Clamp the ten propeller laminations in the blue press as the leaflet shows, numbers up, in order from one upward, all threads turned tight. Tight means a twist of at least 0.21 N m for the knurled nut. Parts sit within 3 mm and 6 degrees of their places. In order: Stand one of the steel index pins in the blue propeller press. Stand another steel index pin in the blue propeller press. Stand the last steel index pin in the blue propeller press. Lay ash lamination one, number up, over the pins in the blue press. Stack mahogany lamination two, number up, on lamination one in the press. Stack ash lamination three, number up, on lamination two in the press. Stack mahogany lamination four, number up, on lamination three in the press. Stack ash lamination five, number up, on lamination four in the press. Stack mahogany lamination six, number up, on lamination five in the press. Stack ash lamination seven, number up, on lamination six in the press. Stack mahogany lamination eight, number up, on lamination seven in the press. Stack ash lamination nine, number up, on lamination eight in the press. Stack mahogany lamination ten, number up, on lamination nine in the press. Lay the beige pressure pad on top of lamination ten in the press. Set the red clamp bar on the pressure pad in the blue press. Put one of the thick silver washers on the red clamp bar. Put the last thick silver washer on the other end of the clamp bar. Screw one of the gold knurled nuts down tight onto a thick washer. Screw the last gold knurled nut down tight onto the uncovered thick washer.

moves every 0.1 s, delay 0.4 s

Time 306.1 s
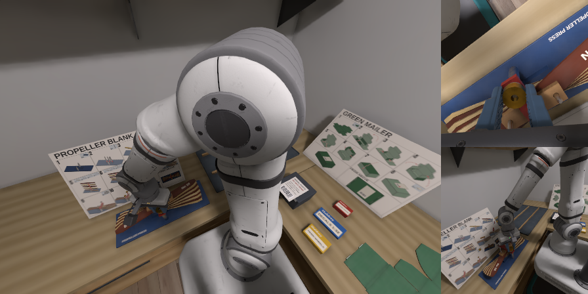C545 R447640309498600500400498506026e510515285

R500500500500554500500
R500500500499561500500
R500500500499562500500
R500500500499562500500
R500500500499562500500
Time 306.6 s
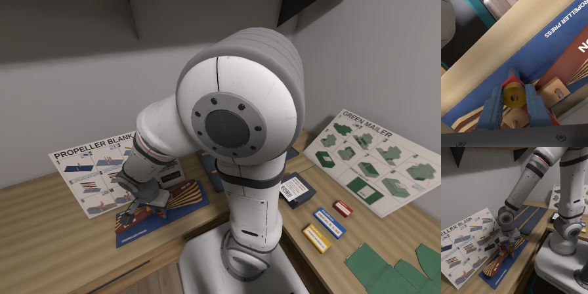C545 R447640309498600501407498536026e510515285

R500500500498562501500
R500500500498562501500
R500500500498562501500
R500500500498562500500
